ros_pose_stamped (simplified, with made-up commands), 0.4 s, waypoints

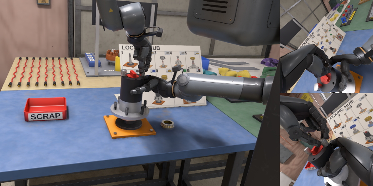R 479 17 164, 41 87 -26, 91 -42 0, 77, tips 17 1 124, 28 94 125, 6 95 124, -17 94 121. L 469 -18 235, -1 -2 -100, -64 77 -1, 11, tips 15 -32 123, 25 -60 124, 6 -59 124, -14 -43 57. Base. Camera -294 539 505, 76 -55 -36, -56 -83 8
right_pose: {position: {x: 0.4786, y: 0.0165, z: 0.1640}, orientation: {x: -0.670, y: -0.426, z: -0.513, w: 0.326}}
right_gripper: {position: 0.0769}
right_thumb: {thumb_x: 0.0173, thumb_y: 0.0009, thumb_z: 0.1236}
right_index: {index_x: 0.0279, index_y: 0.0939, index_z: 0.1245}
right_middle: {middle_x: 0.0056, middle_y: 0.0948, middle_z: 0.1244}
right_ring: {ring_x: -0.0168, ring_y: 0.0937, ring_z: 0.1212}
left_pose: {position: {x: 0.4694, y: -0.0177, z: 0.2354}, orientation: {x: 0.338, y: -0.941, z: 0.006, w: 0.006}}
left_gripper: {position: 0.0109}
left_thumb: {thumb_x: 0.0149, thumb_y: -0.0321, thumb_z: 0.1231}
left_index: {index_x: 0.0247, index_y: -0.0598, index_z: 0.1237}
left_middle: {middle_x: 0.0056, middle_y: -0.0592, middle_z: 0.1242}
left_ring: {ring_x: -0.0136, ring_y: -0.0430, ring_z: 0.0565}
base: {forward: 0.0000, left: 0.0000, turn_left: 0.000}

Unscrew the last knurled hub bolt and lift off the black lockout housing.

right_pose: {position: {x: 0.4784, y: 0.0174, z: 0.1641}, orientation: {x: -0.670, y: -0.425, z: -0.514, w: 0.327}}
right_gripper: {position: 0.0622}
right_thumb: {thumb_x: 0.0202, thumb_y: 0.0426, thumb_z: 0.1189}
right_index: {index_x: 0.0289, index_y: 0.0700, index_z: 0.1245}
right_middle: {middle_x: 0.0046, middle_y: 0.0808, middle_z: 0.1243}
right_ring: {ring_x: -0.0208, ring_y: 0.0869, ring_z: 0.1219}
left_pose: {position: {x: 0.4705, y: -0.0183, z: 0.2367}, orientation: {x: 0.644, y: -0.765, z: 0.002, w: 0.001}}
left_gripper: {position: 0.0000}
left_thumb: {thumb_x: 0.0193, thumb_y: -0.0492, thumb_z: 0.1181}
left_index: {index_x: 0.0238, index_y: -0.0532, index_z: 0.1217}
left_middle: {middle_x: 0.0056, middle_y: -0.0510, middle_z: 0.1212}
left_ring: {ring_x: -0.0134, ring_y: -0.0425, ring_z: 0.0561}
